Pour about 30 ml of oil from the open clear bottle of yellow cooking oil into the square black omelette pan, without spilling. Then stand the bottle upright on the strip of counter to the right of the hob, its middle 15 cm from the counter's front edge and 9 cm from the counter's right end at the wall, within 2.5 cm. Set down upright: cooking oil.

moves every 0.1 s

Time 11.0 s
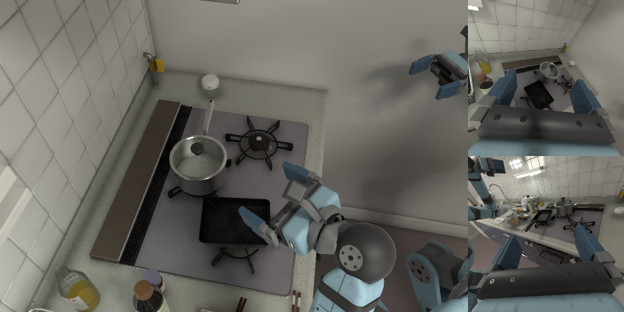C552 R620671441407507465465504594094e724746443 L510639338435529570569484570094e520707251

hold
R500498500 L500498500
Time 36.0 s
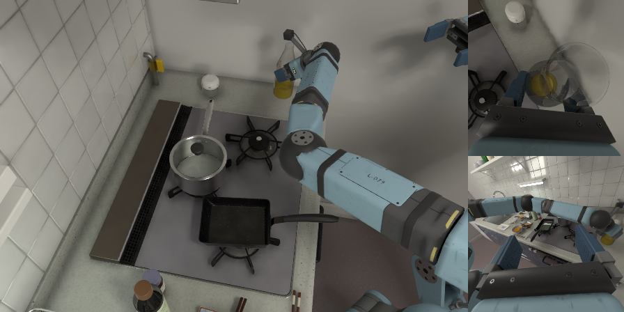C552 R620645441407507465465504594094e724720443 L540710495452572551575504566063e534662375

L510537528505499498500
L506534518
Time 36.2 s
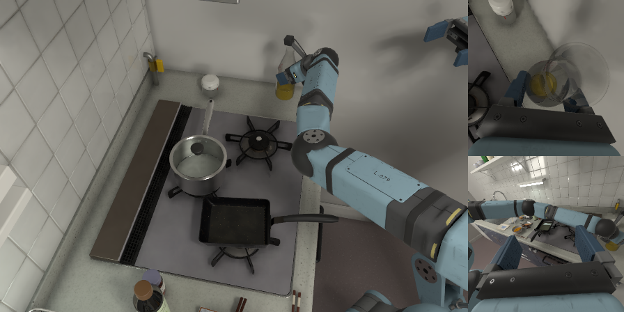C552 R620645441407507465465504594094e724720443 L543718501453571552575501566063e541667380

L503528509501500500500
L500521504
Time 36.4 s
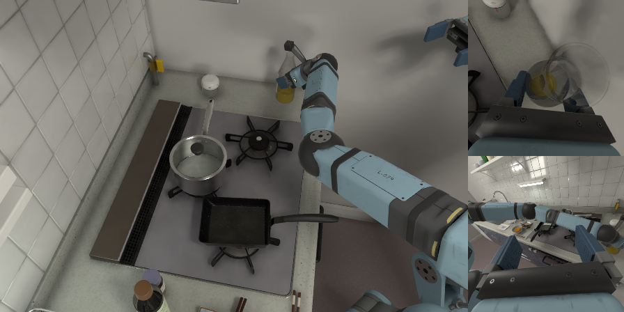C552 R620645441407507465465504594094e724720443 L543723503453571553575500566063e546670382

L499516501e506504503
L500509500
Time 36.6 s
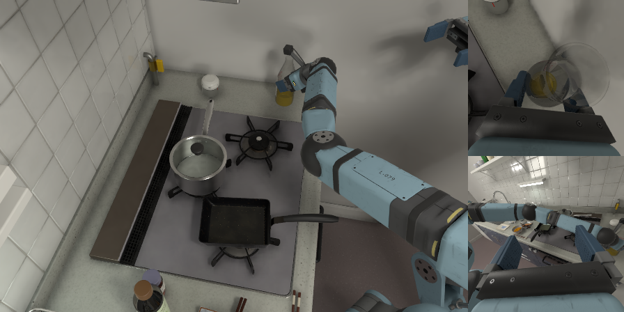C552 R620645441407507465465504594094e724720443 L543727503453571553575500566063e547671383

L500504500
hold
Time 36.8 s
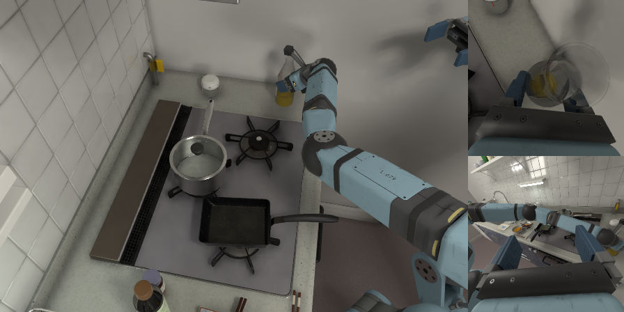C552 R620645440407507465465504594094e724720443 L543727503453570553575501566063e548671383

L499502499
hold
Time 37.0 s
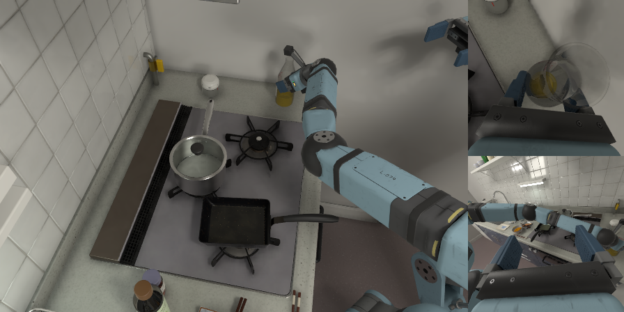C552 R620645440407507465465504594094e724720443 L543727503453570553575500566063e547671383

hold
L500500500500500500500
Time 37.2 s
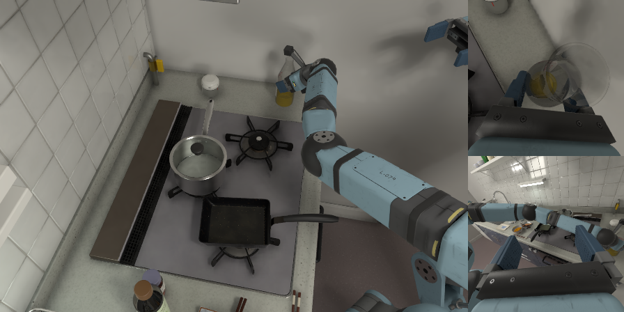C552 R620645440407507465465504594094e724720443 L543727503453570553575500566063e547671383

hold
hold
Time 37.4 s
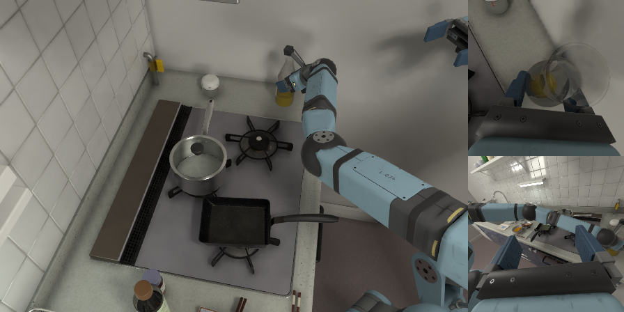C552 R620645441407507465465504594094e724720443 L543727503453570553575500566063e547671383

hold
L500500500500500500531
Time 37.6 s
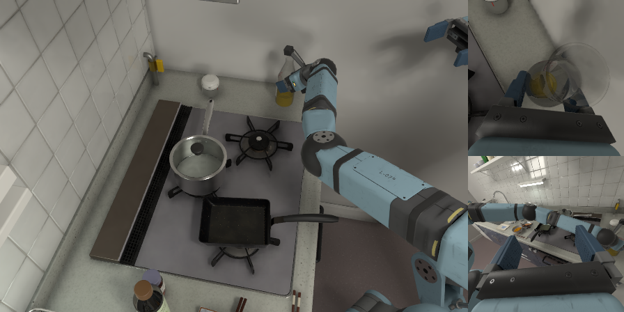C552 R620645441407507465465504594094e724720443 L543727503453570553575500566063e547671383

hold
hold
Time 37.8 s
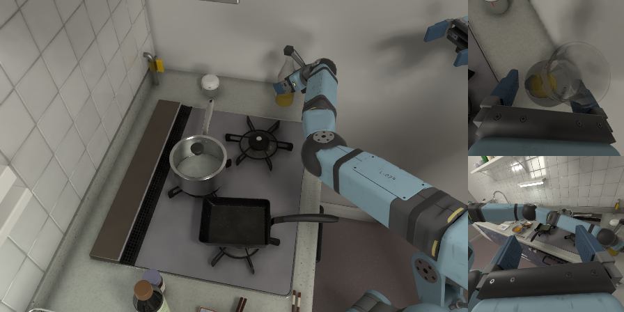C552 R620645441407507465465504594094e724720443 L543727503453570553575501566094e547671383

hold
hold
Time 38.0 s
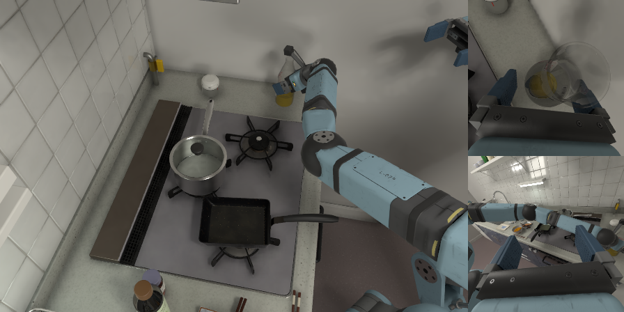C552 R620645441407507465465504594094e724720443 L543727503453570553575500566094e547671383

L502498497
L504494494
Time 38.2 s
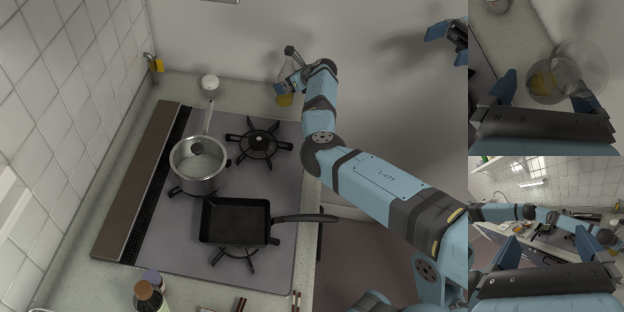C552 R620645441407507465465504594094e724720443 L544726502453570553575501566094e547671382

L509486488500500499500
L515477483
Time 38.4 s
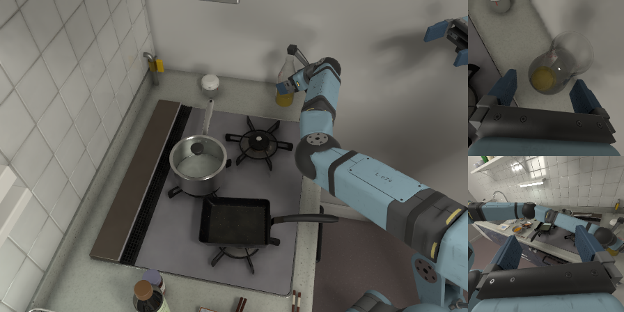C552 R620645441407507465465504594094e724720443 L546723499453571553575500566094e544670380

L519470479
L522468477
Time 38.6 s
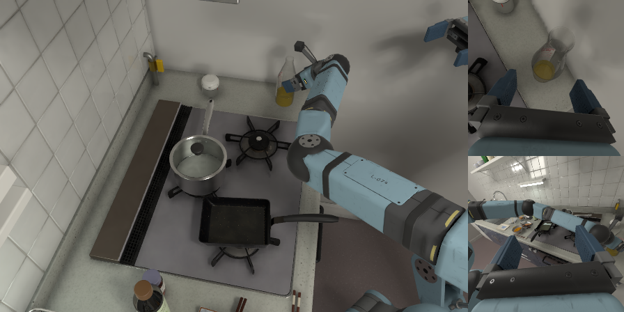C552 R620645441407507465465504594094e724720443 L551716494454571553575500566094e539668377

L520470477
L517474480
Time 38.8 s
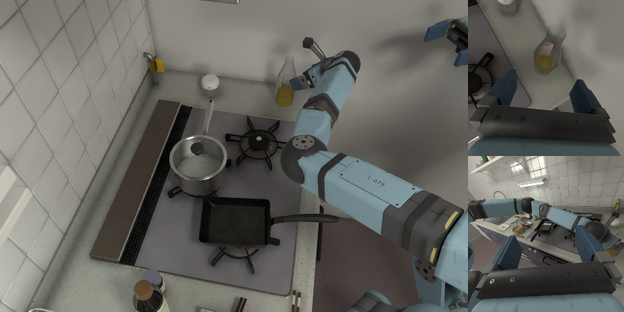C552 R620645441407507465465504594094e724720443 L554711490454571553575500566094e535666375

L513481486
L508488492
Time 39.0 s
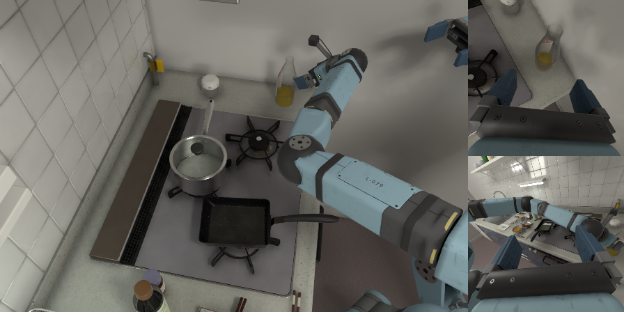C552 R620645440407507465465504594094e724720443 L557706487454571553575500566094e533664374

L504494496
hold
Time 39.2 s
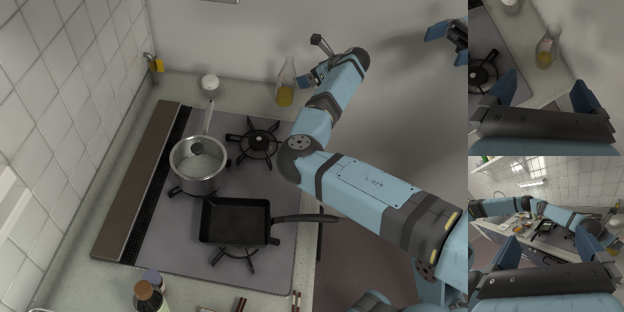C552 R620645441407507465465504594094e724720443 L558705486454571553575500566094e532664373

hold
hold
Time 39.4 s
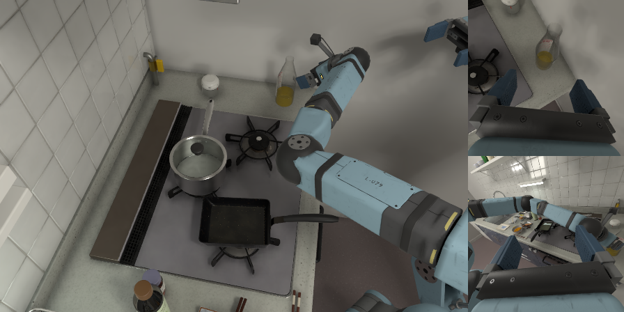C552 R620645441407507465465504594094e724720443 L558705486454571553575500566094e532664373

hold
hold
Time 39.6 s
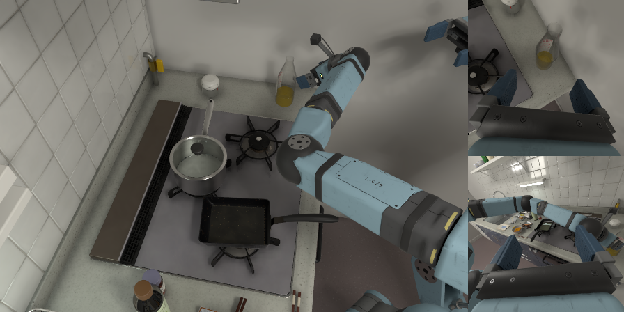C552 R620645441407507465465504594094e724720443 L558705486454571553575500566094e532664373

hold
hold
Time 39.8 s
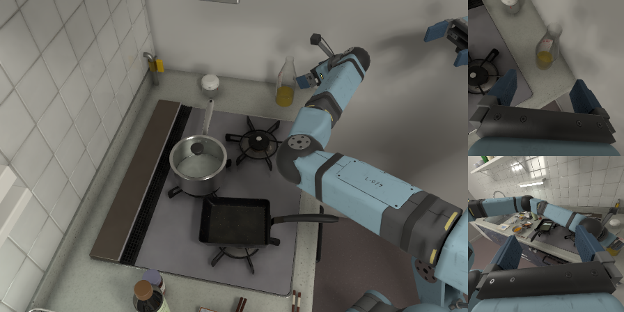C552 R620645441407507465465504594094e724720443 L558705486454571553575500566094e532664373

hold
hold
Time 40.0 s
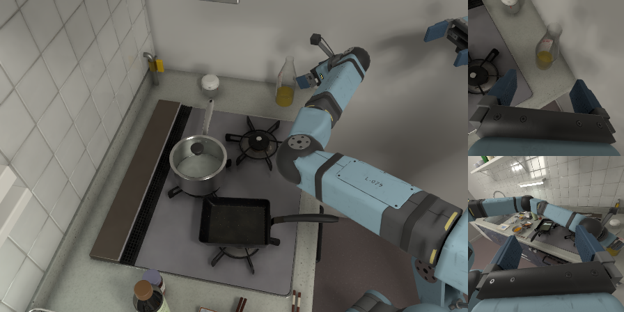C552 R620645441407507465465504594094e724720443 L558705486454571553575500566094e532664373

hold
hold
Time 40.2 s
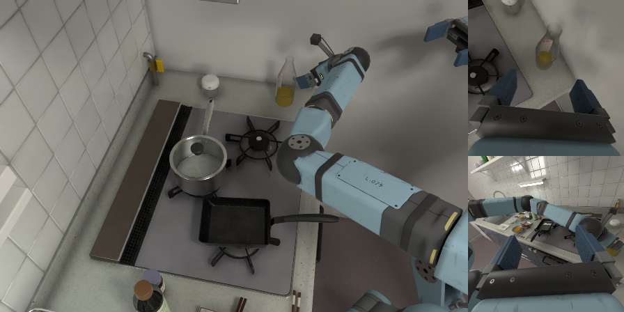C552 R620645441407507465465504594094e724720443 L558705486454571553575500566094e532664373

hold
hold
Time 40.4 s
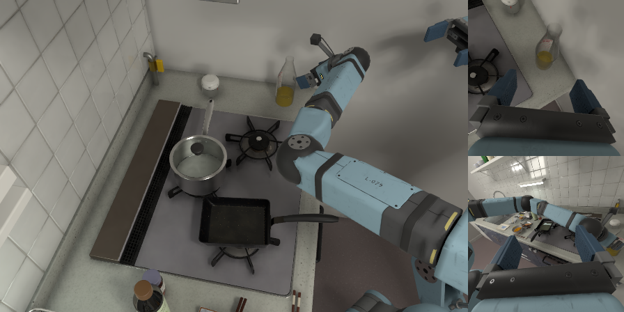C552 R620645441407507465465504594094e724720443 L558705486454571553575500566094e532664373

hold
hold
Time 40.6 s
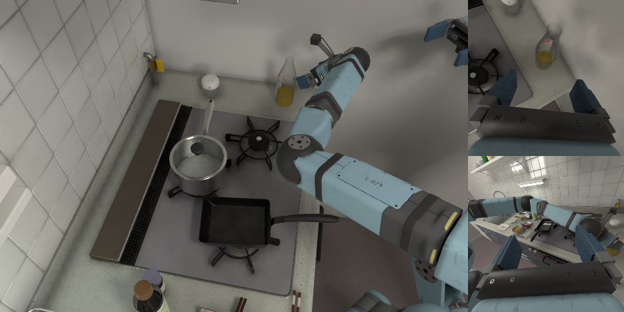C552 R620645441407507465465504594094e724720443 L558705486454571553575500566094e532664373

done
